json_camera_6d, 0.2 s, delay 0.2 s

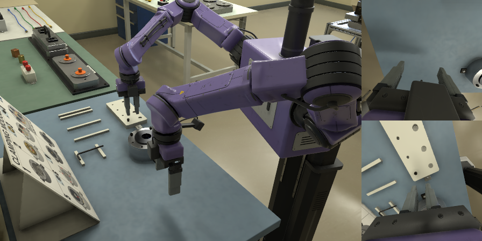R -177 -37 1178, -2 85 53, 95 -16 28, 22. L -34 144 827, -2 84 53, -38 -50 78, 88. Base. Camera 680, 2 -85 -53
{"right": {"position": [-0.177, -0.037, 1.178], "rotation": [-0.323, -0.507, 0.799, 0.946, -0.157, 0.283], "gripper": 0.022}, "left": {"position": [-0.034, 0.144, 0.827], "rotation": [-0.926, 0.188, -0.327, -0.377, -0.501, 0.779], "gripper": 0.088}, "base": [0.000, 0.000, 0.000]}

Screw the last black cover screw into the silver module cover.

{"right": {"position": [-0.199, -0.022, 1.218], "rotation": [-0.706, -0.388, 0.592, 0.708, -0.366, 0.604], "gripper": 0.022}, "left": {"position": [-0.034, 0.144, 0.827], "rotation": [-0.926, 0.187, -0.326, -0.376, -0.500, 0.780], "gripper": 0.088}, "base": [0.000, 0.000, 0.000]}
